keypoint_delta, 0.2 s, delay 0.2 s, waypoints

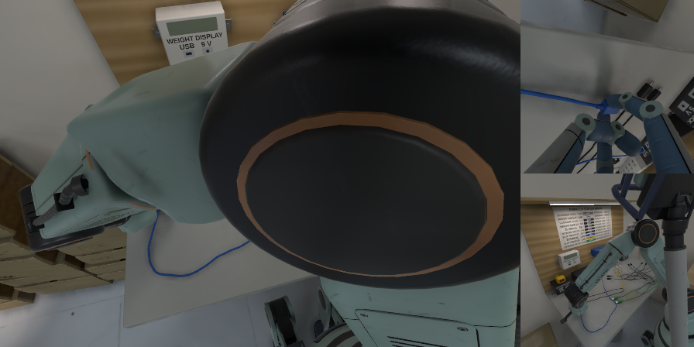R -223 496 256, 6 86 50, 8 -50 86, 20, tips 0 28 102, 13 2 145, -14 2 145. Base. Head -15 56. Camera 1371, 0 83 56, 100 0 0

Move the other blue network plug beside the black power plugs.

R500506500500494512498508487t500500499i495502494m504502495 B499500500 E501499
